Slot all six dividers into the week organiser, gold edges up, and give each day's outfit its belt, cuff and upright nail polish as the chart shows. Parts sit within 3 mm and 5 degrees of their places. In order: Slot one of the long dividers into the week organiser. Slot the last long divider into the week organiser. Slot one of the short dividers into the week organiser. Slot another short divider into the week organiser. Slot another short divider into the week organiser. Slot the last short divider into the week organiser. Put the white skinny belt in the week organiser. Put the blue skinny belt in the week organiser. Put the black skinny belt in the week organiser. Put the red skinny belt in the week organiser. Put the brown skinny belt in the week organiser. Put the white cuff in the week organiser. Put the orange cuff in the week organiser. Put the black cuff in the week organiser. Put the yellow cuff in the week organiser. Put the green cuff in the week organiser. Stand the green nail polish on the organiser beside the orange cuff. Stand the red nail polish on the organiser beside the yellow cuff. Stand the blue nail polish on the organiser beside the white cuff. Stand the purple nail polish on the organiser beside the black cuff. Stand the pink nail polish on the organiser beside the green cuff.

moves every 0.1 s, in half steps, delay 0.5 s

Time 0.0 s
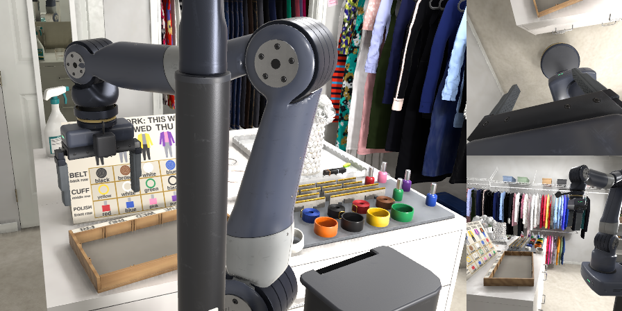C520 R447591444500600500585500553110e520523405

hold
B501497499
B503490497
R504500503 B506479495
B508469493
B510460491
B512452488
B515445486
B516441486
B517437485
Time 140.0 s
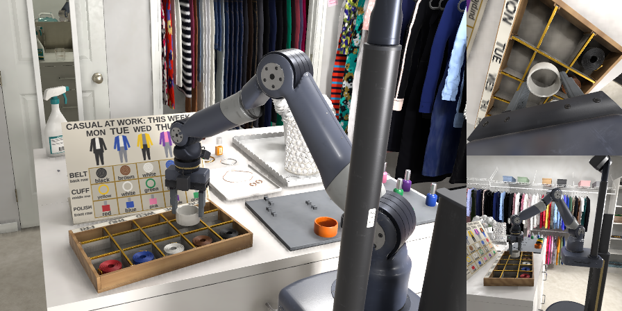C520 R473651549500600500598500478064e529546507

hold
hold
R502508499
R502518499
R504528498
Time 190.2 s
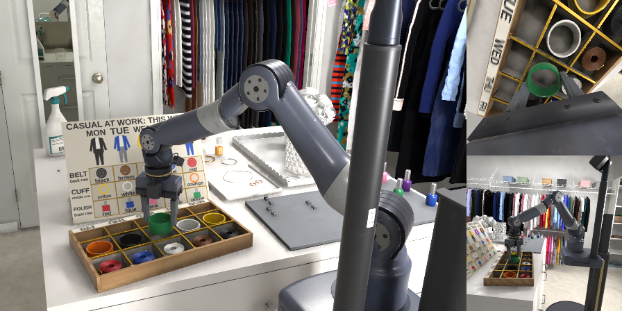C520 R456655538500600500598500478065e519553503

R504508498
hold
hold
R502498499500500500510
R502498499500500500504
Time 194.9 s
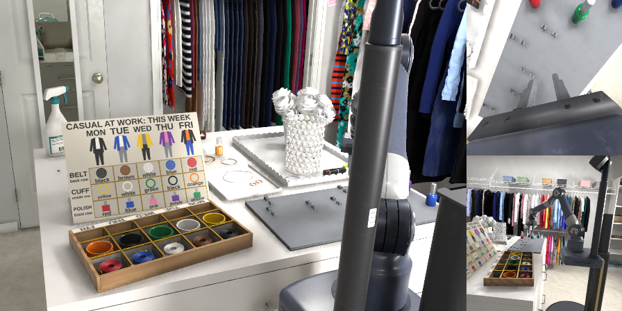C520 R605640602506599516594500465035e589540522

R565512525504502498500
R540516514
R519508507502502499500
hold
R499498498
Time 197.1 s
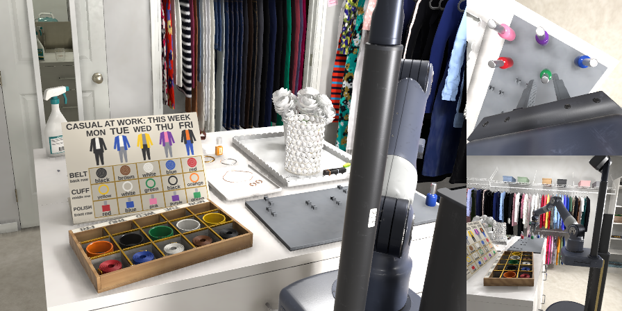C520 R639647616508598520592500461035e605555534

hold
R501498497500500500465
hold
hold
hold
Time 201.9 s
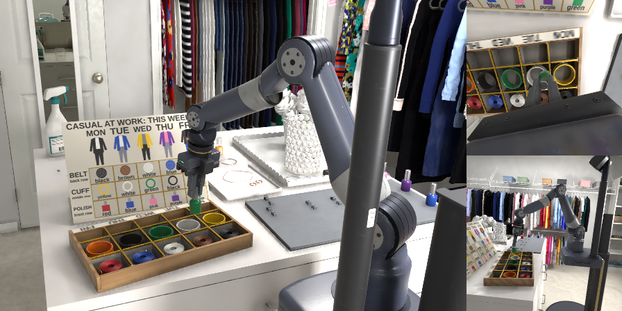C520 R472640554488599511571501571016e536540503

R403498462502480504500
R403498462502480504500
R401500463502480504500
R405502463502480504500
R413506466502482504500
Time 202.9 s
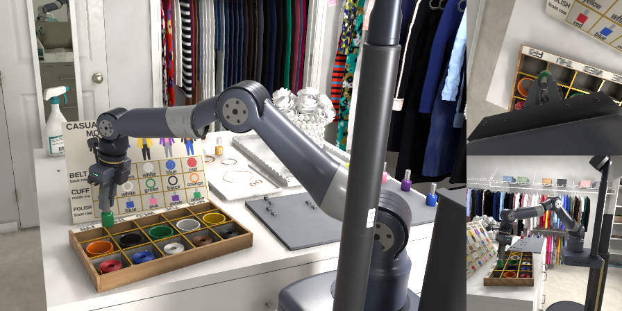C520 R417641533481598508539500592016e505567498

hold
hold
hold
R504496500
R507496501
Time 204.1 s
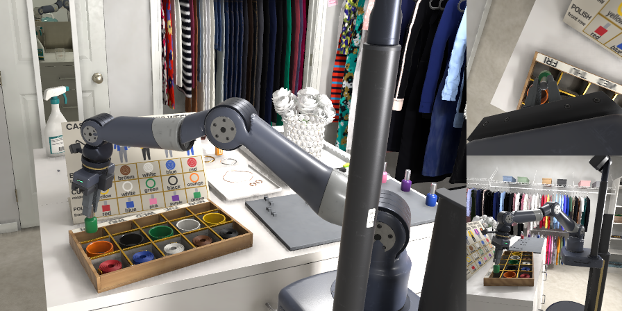C520 R412643531480598507535500594016e502572498

R502530499
R502528499
R504522498
R504514498
R504506498
hold
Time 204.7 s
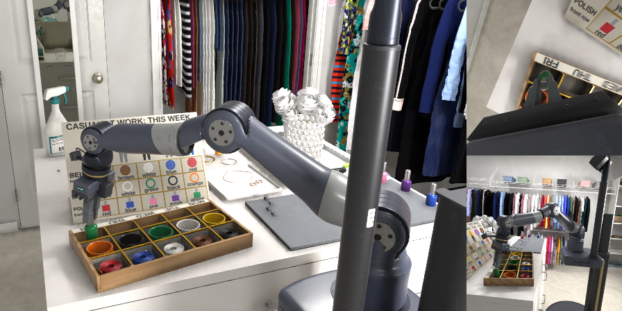C520 R412650531480598507535500594016e501575498

hold
R502500499500500500518
hold
hold
hold
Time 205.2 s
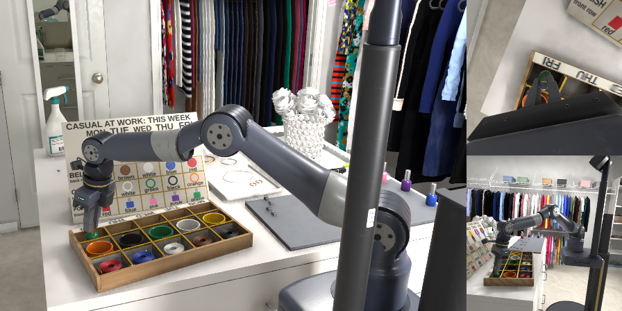C520 R412654531480598508535500594016e500576498

hold
hold
R503478501
R503456501
R504436498
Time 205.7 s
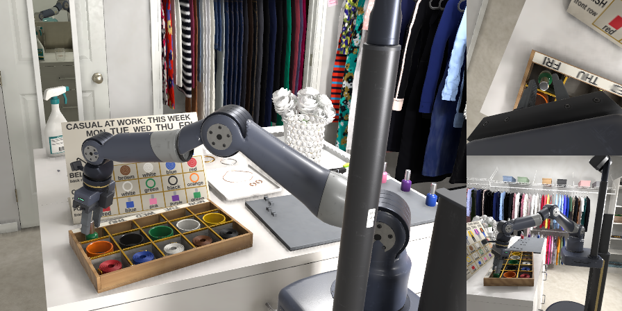C520 R412655531480598508535500594034e500576498

R507430501500502500500
R527440511500506500500
R551456525499512498500
R575474538499516498500
R593486547497518499500
R601494550497520499500
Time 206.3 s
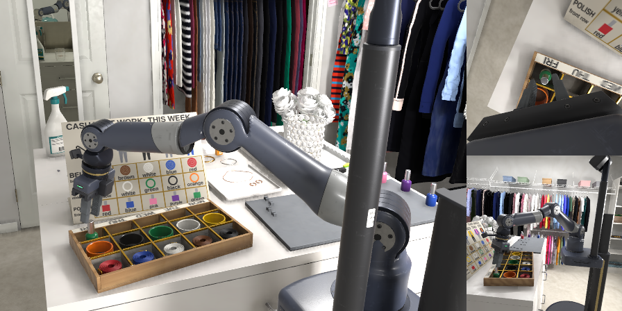C520 R412643531480598508535500594034e502572498

R601498550498520496500
R600500548498518496500
R598500549499518498500
R601498550499520498500
R600498548499520498500
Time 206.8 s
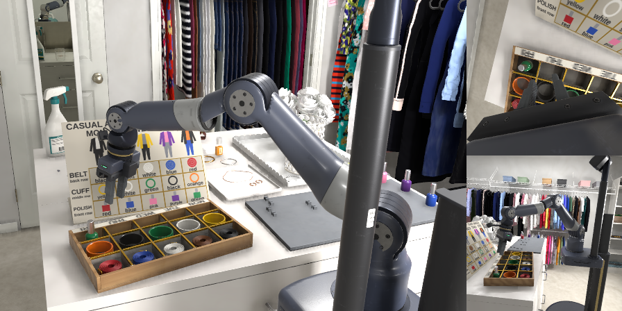C520 R432637542482598509549501587034e515555501

R601498550499520498500
R598500549499518498500
R598500549499518498500
R598498549499520498500
R601500550499520498500
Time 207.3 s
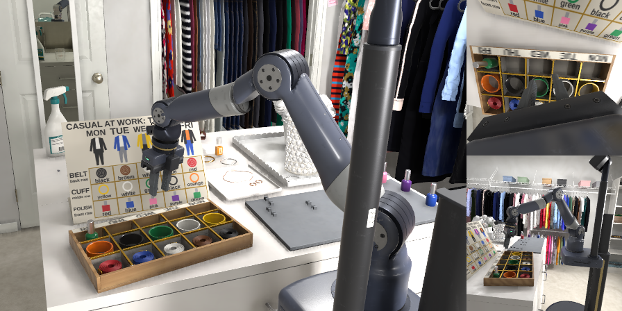C520 R459637556485598511564501577034e530545505

R601500550501520497500
R600500548501518497500
R598498549499518498500
R598500549499520498500
R601500550502520499503
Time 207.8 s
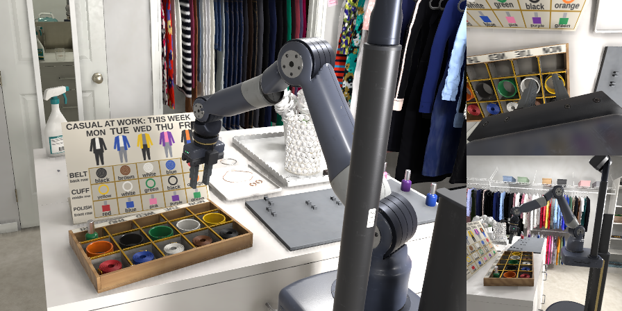C520 R485638569488599512577501564034e542539508

R600500548502520499500
R598500549502520499500
R596500550501518497500
R598500549501518497500
R598500549500520500500
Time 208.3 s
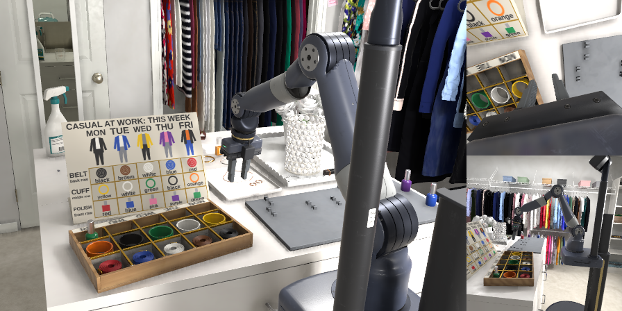C520 R515638585492599514588500548037e553537513

R597500547500520500500
R600500548502520499500
R600500548502520499500
R599500551502520499500
R598502549502518499500
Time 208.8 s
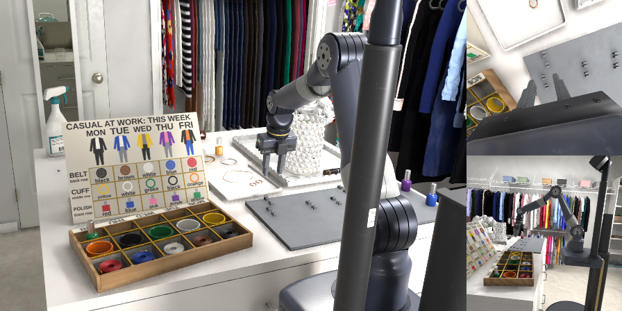C520 R541638598495599516595500531037e563538519

R597500547504518498500
R598500549504520498500
R598500549502520499500
R598500549502520499500
R597500547504518498500
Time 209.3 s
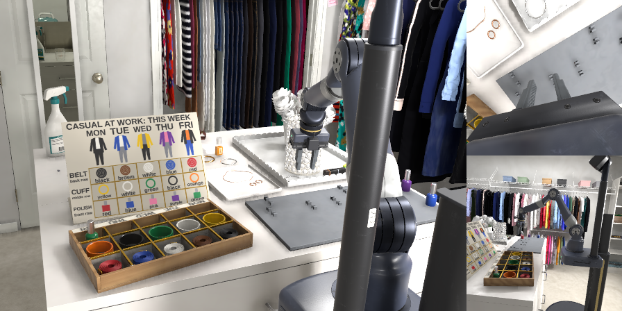C520 R565639611498599517599500515037e573542527

R598500549504518500500
R595500548503520501500
R598502549503520501500
R592504545504518498500
R586508542504516498500
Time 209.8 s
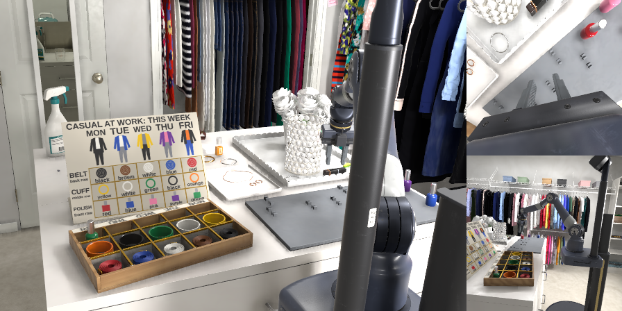C520 R592639625502598519600499497037e584551536

R563512530503514501500
R540516519503510501500
R518508509
R504502500
hold
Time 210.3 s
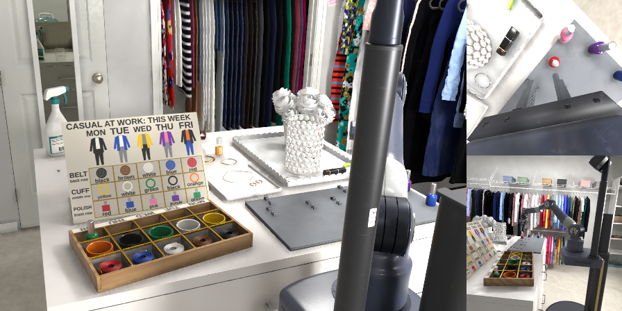C520 R617640638505598520598500480037e596566546

hold
hold
hold
R496496497
hold
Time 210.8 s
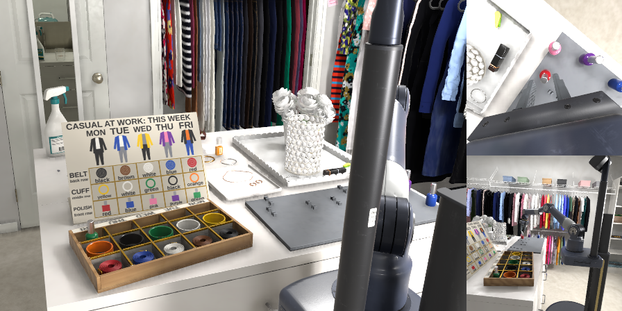C520 R623643641505598521597500475037e598571548

R496498497
hold
hold
hold
R501514497
R499530498
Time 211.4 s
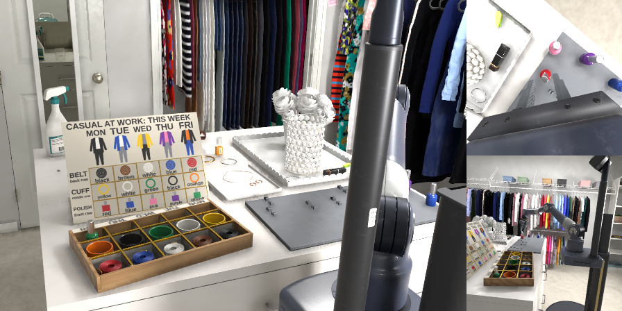C520 R622642641505598521597500475037e598571548

R498540496
R499538498
R501530497
R501522497
R498510496
hold
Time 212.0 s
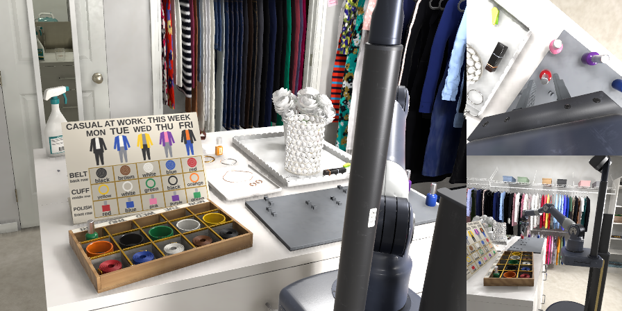C520 R622648641505598521597500475037e598572549

R499496498
R501496497499500498463
R501498497
hold
hold
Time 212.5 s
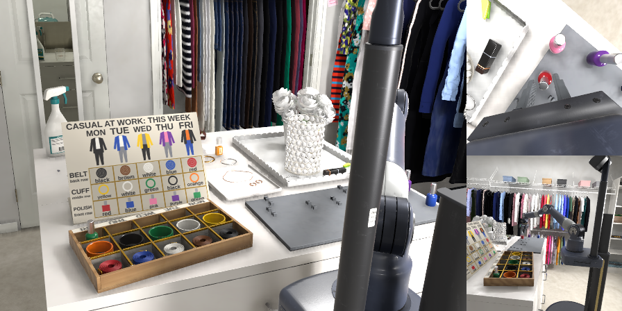C520 R622654641505598521597500475037e598574550

hold
hold
hold
hold
hold
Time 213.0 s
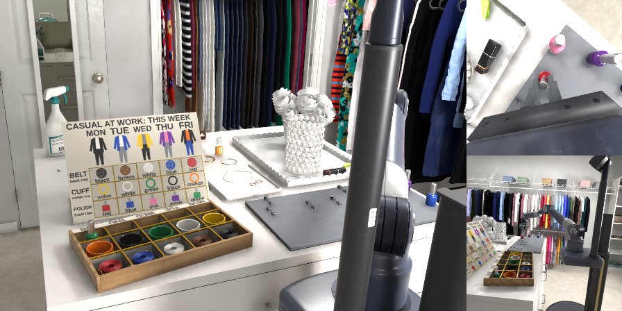C520 R622653641506598521597499475016e598574550

hold
R501498497
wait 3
R499478498
R499458498
R494444496500498500500
R484444490500496500500
R457454478500490500500
R428470465498484501500
R411484456498482501500
R405492454498482501500
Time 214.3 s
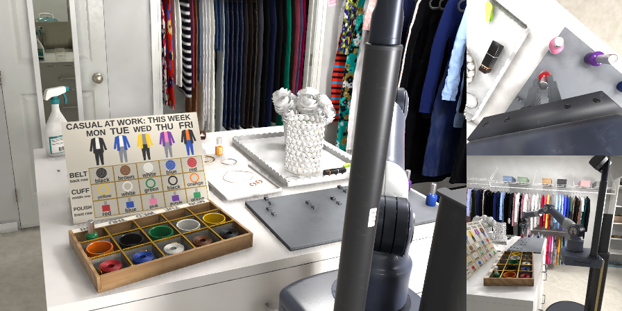C520 R622646640506598521597499476016e598571548

R403496453498480501500
R403498453498480501500
R402498451498480501500
R400498452498480501500
R403498453498480501500
